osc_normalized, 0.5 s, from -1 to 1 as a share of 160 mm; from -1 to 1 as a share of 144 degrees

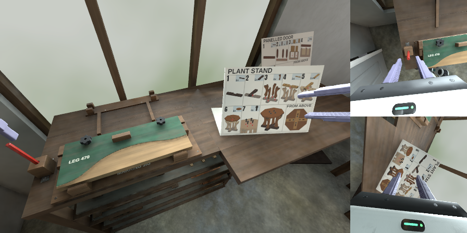R 502 -345 270, 68 26 -69, 53 47 71, 55. L 338 528 209, 2 -3 -100, 43 -90 4, 50. Base. Head 6 46. Camera 150 8 547, 69 7 -72, 10 -100 0

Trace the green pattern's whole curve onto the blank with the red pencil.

[0.000, 0.000, 0.000, 0.000, 0.000, 0.000, 0.14, -0.004, -0.010, -0.235, 0.000, -0.003, 0.000, 0.22, 0.000, 0.000, 0.000, 0.000, 0.000]
